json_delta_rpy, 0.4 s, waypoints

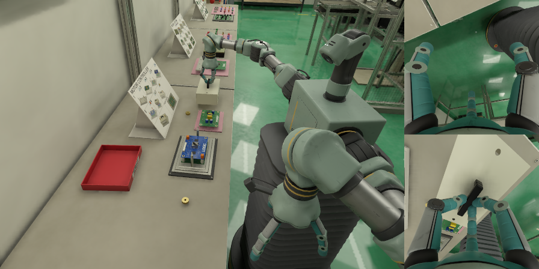R 347 -725 135, -1 1 -100, -98 18 1, 9, tips 0 -18 146, 7 6 143, -8 6 143. L 299 395 312, 0 0 -100, 0 -100 0, 142, tips 0 82 147, 71 -41 147, -71 -41 147. Base. Camera 504 694 823, -7 -79 -61, -100 7 1

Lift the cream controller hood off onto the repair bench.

{"right": {"position": {"x": 0.8, "y": -5.9, "z": -36.5}, "rotation": {"roll": -0.6, "pitch": -0.3, "yaw": 0.1}, "grip": 0.00, "thumb": {"thumb_x": 0.0, "thumb_y": 22.1, "thumb_z": -12.7}, "index": {"index_x": -1.1, "index_y": -15.0, "index_z": -5.1}, "middle": {"middle_x": 2.5, "middle_y": -13.9, "middle_z": -5.9}}, "left": {"position": {"x": -0.2, "y": 0.3, "z": -0.1}, "rotation": {"roll": -0.1, "pitch": 0.1, "yaw": 0.0}}}
